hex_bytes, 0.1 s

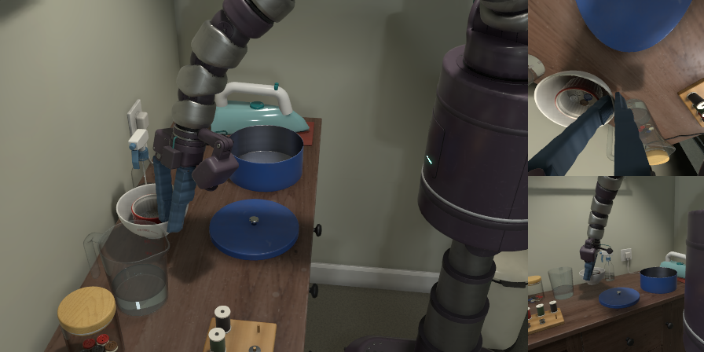R -183 691 876, -21 96 -20, 74 3 -67, 7. Camera 778, 0 55 84, 100 0 0

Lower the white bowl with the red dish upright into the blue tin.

81789576382880E873FFF
